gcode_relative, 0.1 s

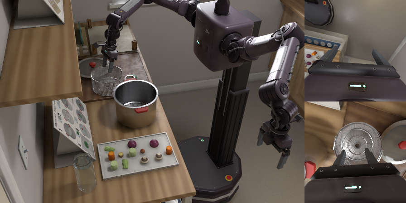R 575 -297 158, 23 5 -97, 20 -98 0, 60. L 226 694 319, 0 0 -100, 0 100 0, 110. Base. Camera 944 1296 1263, -29 -71 -64, -93 37 1

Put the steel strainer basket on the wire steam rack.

T1 G91 G1 X0.5 Y-1.9 Z-10.0
